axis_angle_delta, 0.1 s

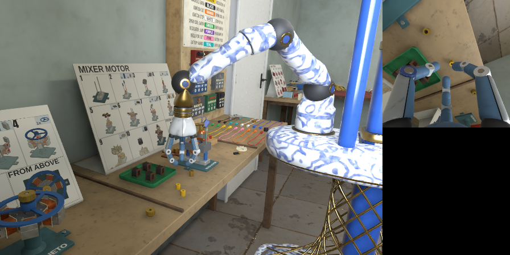R 397 451 88, 1 -1 -100, -51 86 -2, 29, tips 0 -23 145, 19 11 145, -20 11 145. Base. Camera -37 1170 412, 47 -85 -25, -87 -49 3

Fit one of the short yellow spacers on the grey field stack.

position: -0.6 2.4 -2.4; rotation: 0.11 -0.02 0.99 4.5; gripper: 1.7; thumb: 0.0 0.9 -0.3; index: -1.0 -0.6 -0.4; middle: 1.0 -0.6 -0.4
base: 0.0 0.0 0.0
